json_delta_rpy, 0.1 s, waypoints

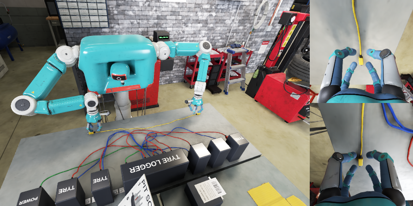R 207 -211 867, 0 -7 -100, 68 -73 5, 36, tips 0 -25 123, 25 0 123, 0 25 123, -25 0 123. L 237 502 866, 0 7 -100, -72 -70 -5, 37, tips 0 25 123, 25 0 123, 0 -25 123, -25 0 123. Base. Camera 960 -128 1591, -74 30 -60, 34 94 6

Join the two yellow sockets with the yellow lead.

{"right": {"position": {"x": 0.2, "y": 0.1, "z": 1.1}, "rotation": {"roll": -0.1, "pitch": -0.5, "yaw": 0.7}, "thumb": {"thumb_x": 0.0, "thumb_y": -0.7, "thumb_z": 0.1}, "index": {"index_x": 0.3, "index_y": 0.0, "index_z": -0.5}, "middle": {"middle_x": 0.0, "middle_y": 1.0, "middle_z": 0.2}, "ring": {"ring_x": -0.4, "ring_y": 0.0, "ring_z": 0.3}}, "left": {"position": {"x": 0.3, "y": 0.1, "z": 0.9}, "rotation": {"roll": 0.1, "pitch": -0.5, "yaw": -0.8}, "thumb": {"thumb_x": 0.0, "thumb_y": 0.1, "thumb_z": -0.2}, "index": {"index_x": -0.1, "index_y": 0.0, "index_z": 0.0}, "middle": {"middle_x": 0.0, "middle_y": -0.1, "middle_z": -0.3}, "ring": {"ring_x": -0.2, "ring_y": 0.0, "ring_z": -0.3}}, "base": {"forward": -0.2, "left": 0.0, "turn_left": 0.0}}
